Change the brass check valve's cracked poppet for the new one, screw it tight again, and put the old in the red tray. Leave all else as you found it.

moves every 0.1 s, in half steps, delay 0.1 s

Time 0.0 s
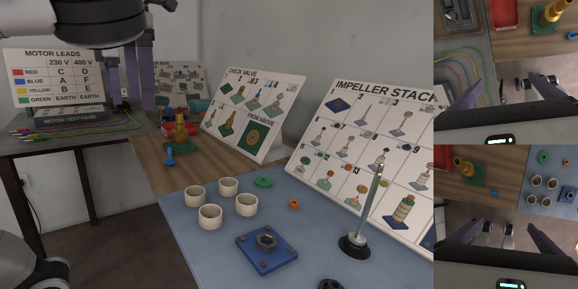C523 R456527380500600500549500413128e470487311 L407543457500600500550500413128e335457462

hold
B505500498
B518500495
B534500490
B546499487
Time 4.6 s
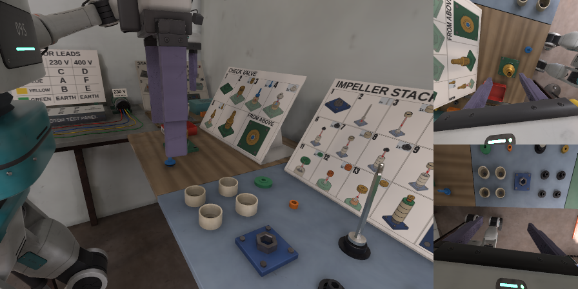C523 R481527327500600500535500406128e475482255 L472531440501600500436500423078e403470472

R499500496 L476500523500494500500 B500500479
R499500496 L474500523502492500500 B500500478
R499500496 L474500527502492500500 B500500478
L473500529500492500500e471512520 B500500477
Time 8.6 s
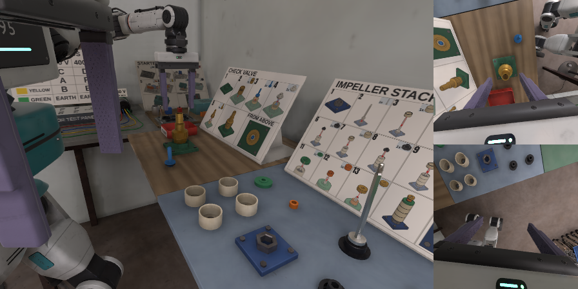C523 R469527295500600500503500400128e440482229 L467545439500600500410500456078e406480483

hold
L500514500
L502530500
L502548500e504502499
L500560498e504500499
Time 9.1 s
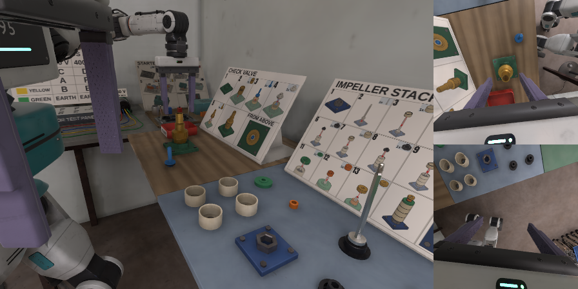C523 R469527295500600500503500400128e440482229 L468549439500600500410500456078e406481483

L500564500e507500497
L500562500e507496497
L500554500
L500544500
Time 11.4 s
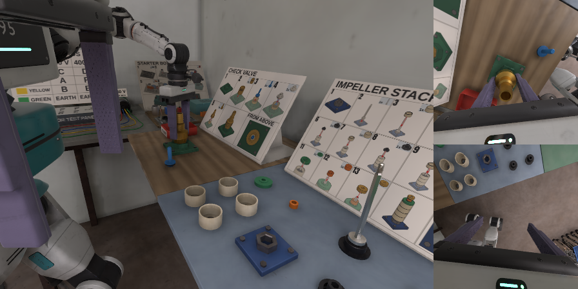C523 R469527295500600500503500400128e440482229 L467569439500600500459500409056e410478481

L502500500502392500500e502498500
L502500502500390500500
L500500502500390500500
L500500502502390500500
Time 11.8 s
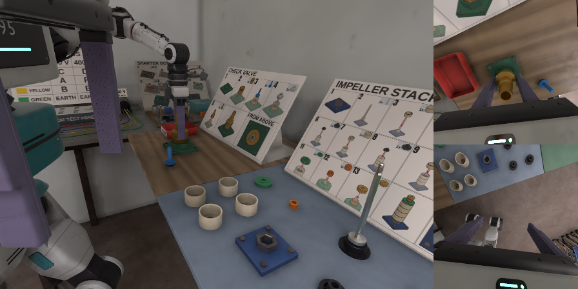C523 R469527295500600500503500400128e440482229 L468569439500600500540500408056e410478481

L500500502502390500500
L500500502500390500500e500496498
L500500502500392500500
L500500502502394500500e502498498
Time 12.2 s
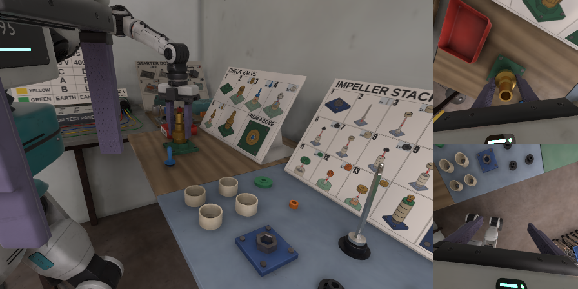C523 R469527295500600500503500400128e440482229 L468569439500600500595500468056e410477481

L500500502502400500500
L500500502500416500510
L500500502500450500500
hold
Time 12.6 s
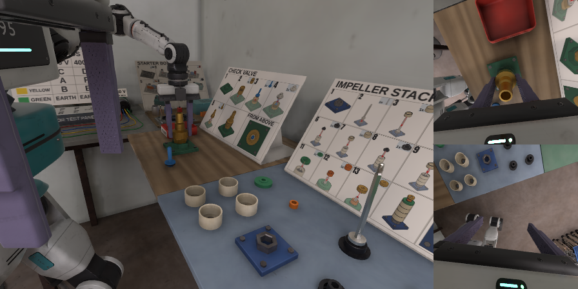C523 R469527295500600500503500400128e440482229 L468569439500600500592500540056e410476480

hold
L498500500500506500500
L498500500500528500500
L500500500500556500500
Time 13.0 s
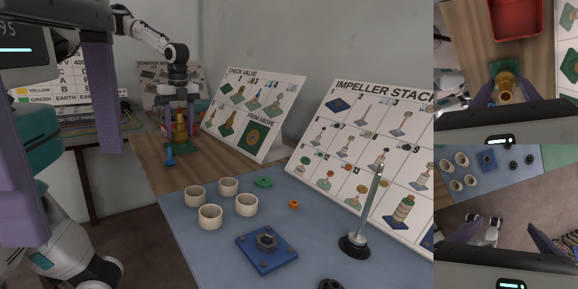C523 R469527295500600500503500400128e440482229 L468569439500600500589500546066e410476481

L500500500500584500500
L500500500500602500500e502506500
L500500500500608500500
L500500500500608500500
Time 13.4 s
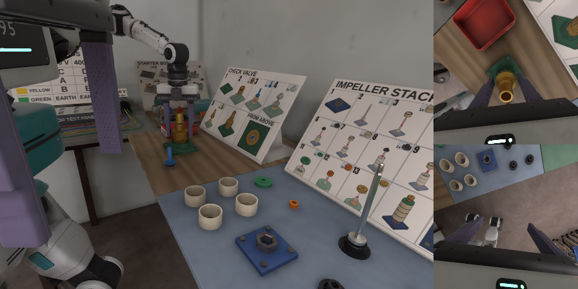C523 R469527295500600500503500400128e440482229 L468569439500600500599500488066e410476481

L500500500500608500500e502506500
L500500500502610500500
L500500500500610500500
L500500500500610502500e500506502
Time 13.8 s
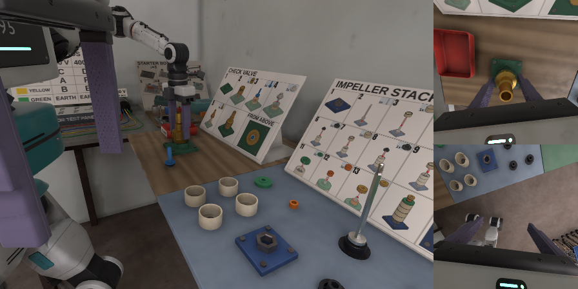C523 R469527295500600500503500400128e440481229 L468569439500600500559500419066e410477481

L500500500500608500500
L500502500502608500500
L500500500502610500500
L500500500500610500500
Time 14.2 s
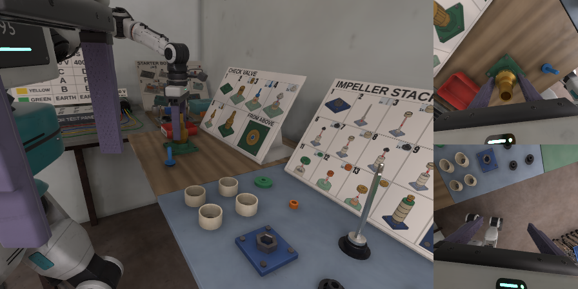C523 R469527295500600500503500400128e440482229 L468569439500600500480500402066e410478481

L500500500500608500500e495512505
L500500500500608500500
L500500500500610500500
L500500500500610500500
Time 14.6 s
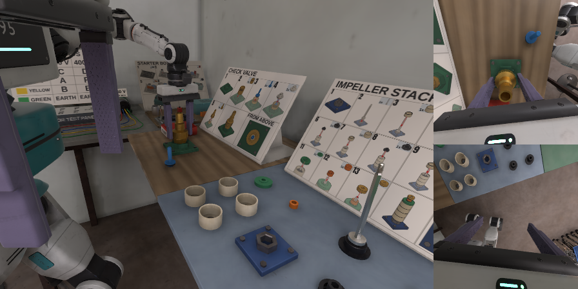C523 R469527295500600500503500400128e440482229 L468569439500600500414500449066e410479482

L500500500500608500500
L500500500500608500500
L500500500500608500500e500508502
L500500500500610500500
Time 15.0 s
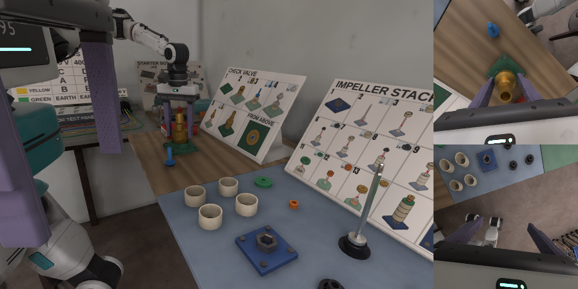C523 R469527295500600500503500400128e440482229 L468569439500600500404500529066e410479482

L500500502500610500500
L500500500500608500500
L500500500500608500500
L500500500500606500500e500504500
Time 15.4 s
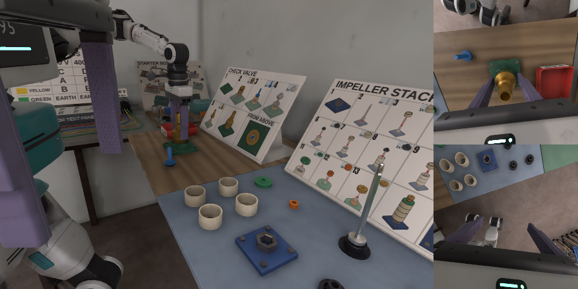C523 R469527295500600500503500400128e440481229 L468569439500600500457500590066e409480482

L500500500500584500500
L500500500500556500500
L500500500500528500500
L500500500
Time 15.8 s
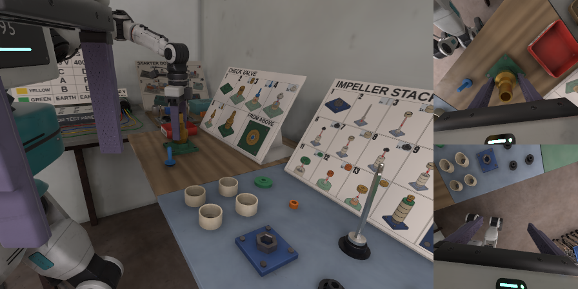C523 R469527295500600500503500400128e440482229 L468569439500600500519500598066e409480482

hold
L500500500500498500475
hold
L500500500500500500500
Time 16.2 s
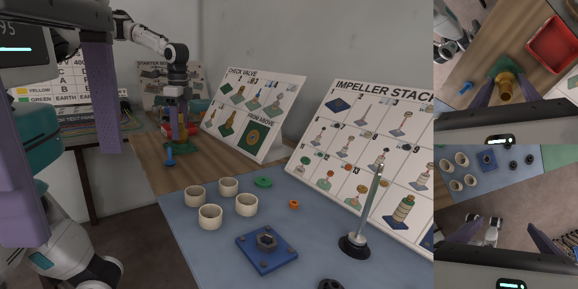C523 R469527295500600500503500400128e440482229 L468569439500600500523500597066e409480482

hold
hold
hold
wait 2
L500500500500472500500
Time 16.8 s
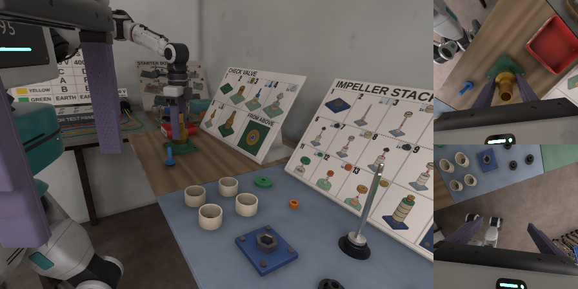C523 R469527295500600500503500400128e440482229 L468569439500600500523500597056e409480482

L500500500500440500500
L500500500500416500500e500502500
L500500500500400500500
L500500502500392500500
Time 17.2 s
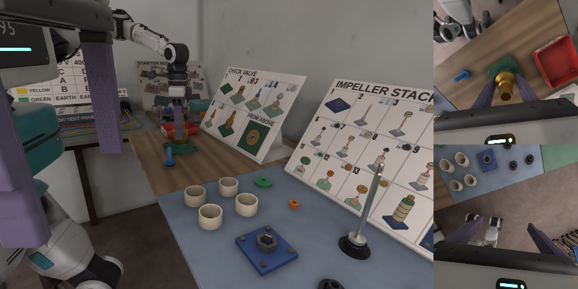C523 R469527295500600500503500400128e440482229 L468569439500600500483500599056e409480482

L500500502500392500500e500500500
L500500502500392500500
L500498502500390500500
L500498502500390500500
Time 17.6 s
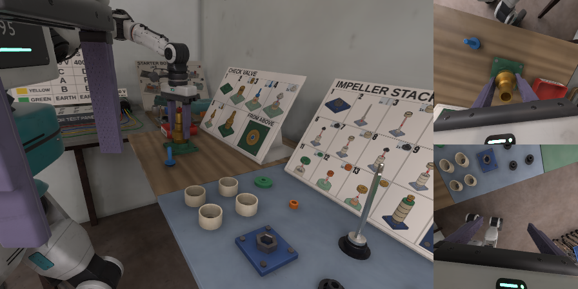C523 R469527295500600500503500400128e440482229 L468569439500600500417500555056e410479482

L500500502500390500500e500500500
L500500502500390500500
L500500502500390500500
L500500502500392500500e498502502
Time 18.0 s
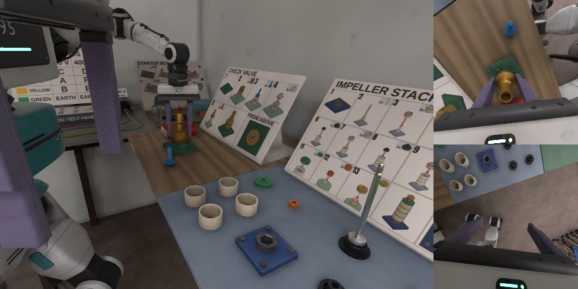C523 R469527295500600500503500400128e440482229 L468569439500600500403500475056e410479481

L500500502502392500500
L498500502502390500500
L498500502500390500500
L498500502500390500500e498500500
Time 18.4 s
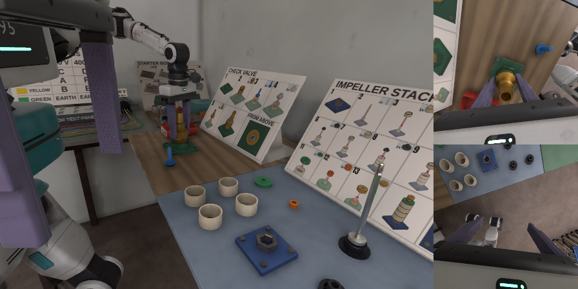C523 R469527295500600500503500400128e440482229 L468569439500600500453500412056e410478481

L498500502502392500500
L498500502502392500500
L498500502500390500500e500500500
L498500502500390500500
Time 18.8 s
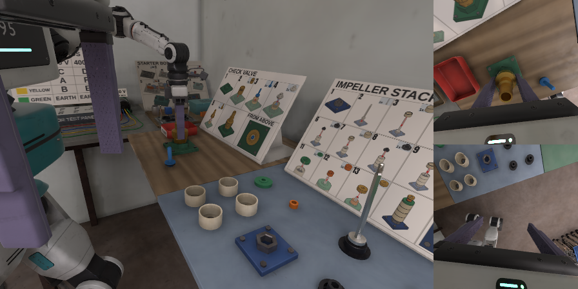C523 R469527295500600500503500400128e440482229 L468569439500600500534500406056e410477481

L498500500500392500500
L498500500500392502500
L498500500500390502500e502498498
L498498500500390500500
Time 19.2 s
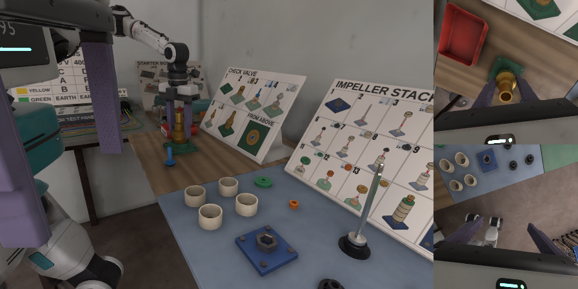C523 R469527295500600500503500400128e440482229 L468569439500600500592500461056e410476481

L498498500500396500500
L500500500500418500500
L500500500500444500510
L500500500500472500500
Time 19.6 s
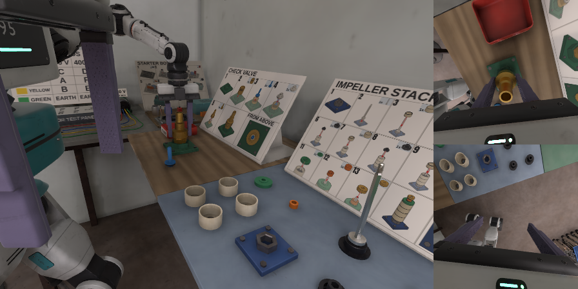C523 R469527295500600500503500400128e440482229 L468569439500600500594500534056e410476481

hold
hold
L500500500500500500500
hold
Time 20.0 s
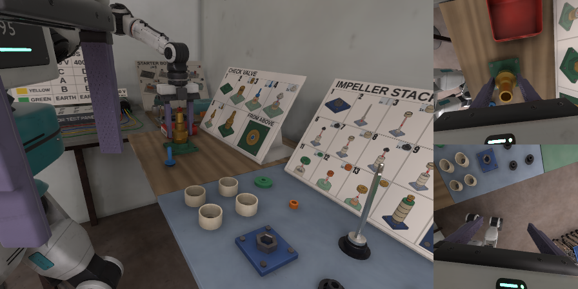C523 R469527295500600500503500400128e440482229 L468569439500600500589500546066e410475480

L500500500500504500500
L500500500500530500500e500506502
L500500500500558500500
L500500500500582500500
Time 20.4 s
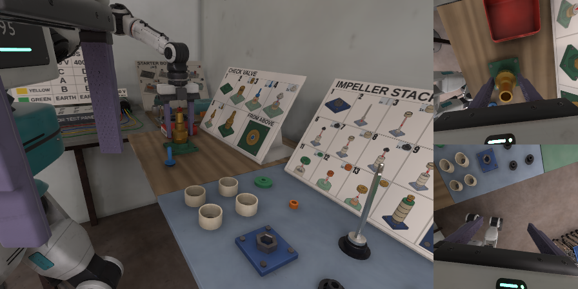C523 R469527295500600500503500400128e440482229 L468569439500600500593500537066e410476481

L500498500500600500500
L500498500500608500500e500508502
L500500500500610500500
L500502500500610500500
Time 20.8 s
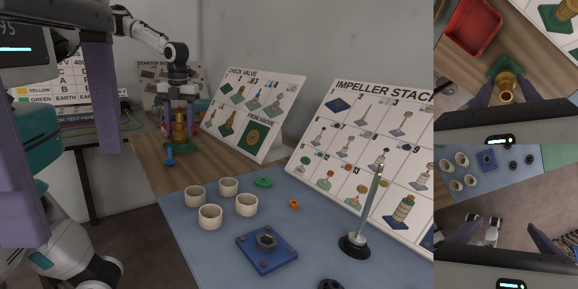C523 R469527295500600500503500400128e440482229 L468568439500600500595500467066e410477481

L500500500500608500500
L500500500502608500500e502506500
L500500500502610500500
L500500500500610502500
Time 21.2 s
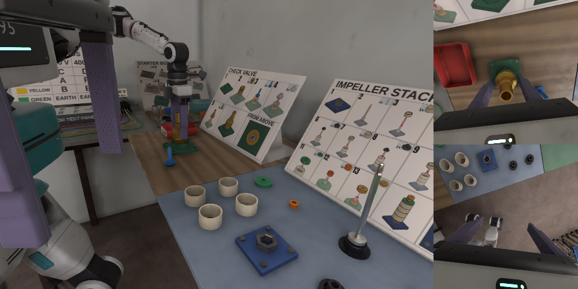C523 R469527295500600500503500400128e440482229 L468568439500600500540500408066e410478481

L500500500500608500500
L500500500500608500500
L500500500500610500500e500508502
L500500500500610500500
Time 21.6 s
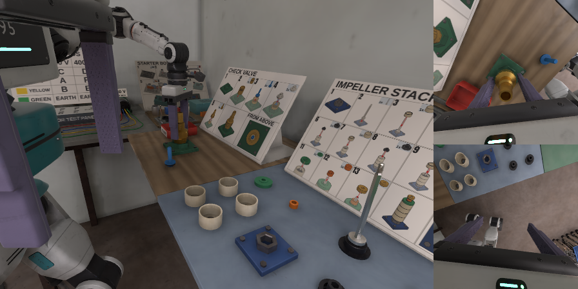C523 R469527295500600500503500400128e440482229 L468569439500600500459500409066e410478481

L500500500500608500500
L500500500500608500500
L500500500500610500500
L500500500500610500500e500508502
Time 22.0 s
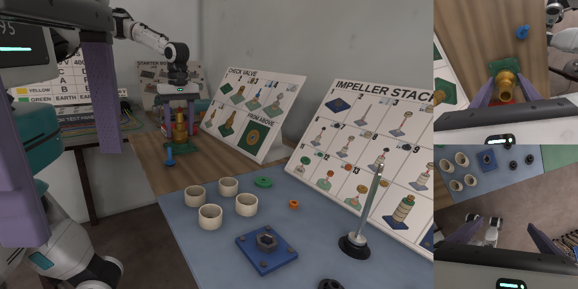C523 R469527295500600500503500400128e440482229 L468569439500600500405500469066e410479481

L500500500500608500500
L500500502500608500500
L502500500500610500500
L500500500500610500500
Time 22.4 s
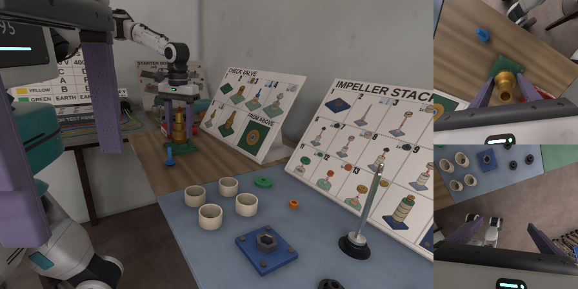C523 R469527295500600500503500400128e440481229 L468568439500600500413500550066e410479482

L500500500500608500500e495506503
L500500500500608500500
L500500500500604500500
L500500500500584500500
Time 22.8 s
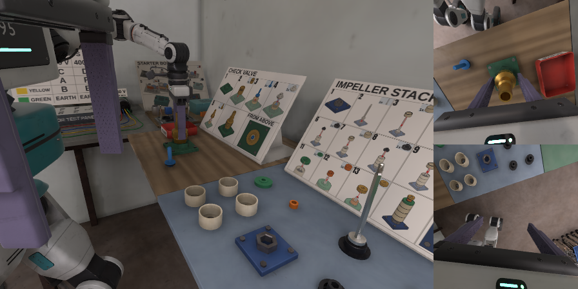C523 R469527295500600500503500400128e440482229 L468569440500600500478499598066e410480482

L500500500500556500500
L500500500500528500500
hold
hold
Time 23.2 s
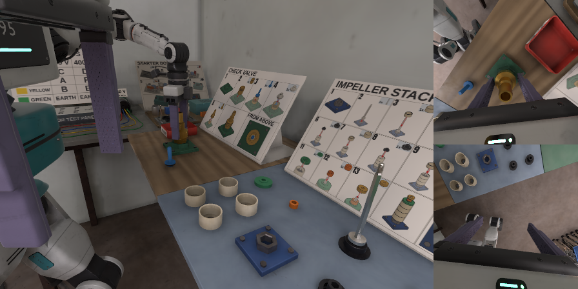C523 R469527295500600500503500400128e440482229 L468569439500600501524499597066e409480482

L500500500500500500475
hold
hold
hold
hold
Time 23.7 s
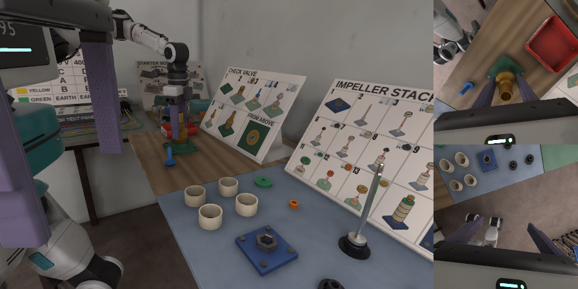C523 R469527295500600500503500400128e440482229 L468569439500600500524500597055e409480482

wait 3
L500500500500470500500
L500500500500438500500e500506502
L500500500500416500500
L500500500500400500500
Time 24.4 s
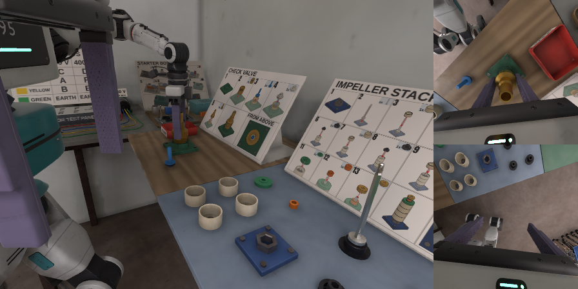C523 R469527295500600500503500400128e440482229 L468569439500600500501500600056e409480482

L500500502500392500500
L500500502500390500500
L500500502500390500500e498502502
L500500502500392500500
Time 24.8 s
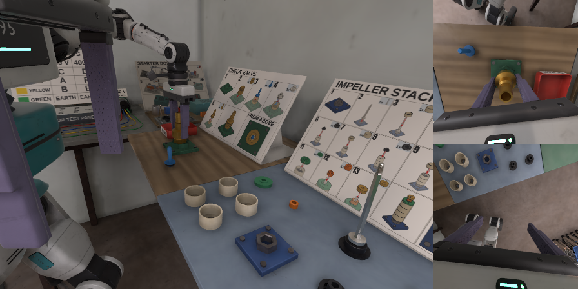C523 R469527295500600500503500400128e440482229 L468568439500600500430500571056e410479482

L500500502500392500500
L500500502500390498500
L500500502500390498500e498500500
L500500502500390500500
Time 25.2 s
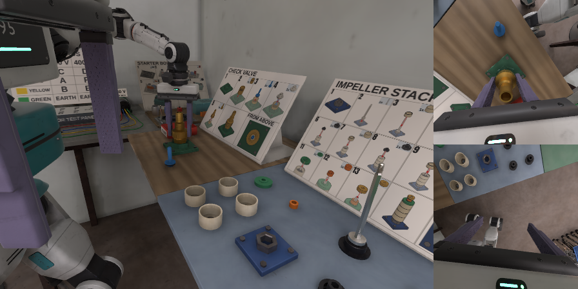C523 R469527295500600500503500400128e440482229 L468568439500600500400500496056e410479481

L500500502500390500500
L500500502502392500500e500504502
L500500502502392500500
L500500502502390500500
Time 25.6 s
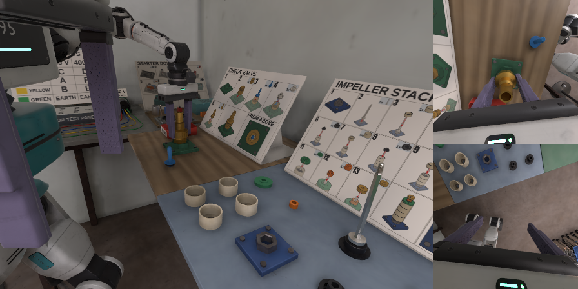C523 R469527295500600500503500400128e440482229 L468568439500600500435500424056e410479481

L498500502502390500500
L498500502502390500500
L498500502502392500500
L498500502502392500500e500498500
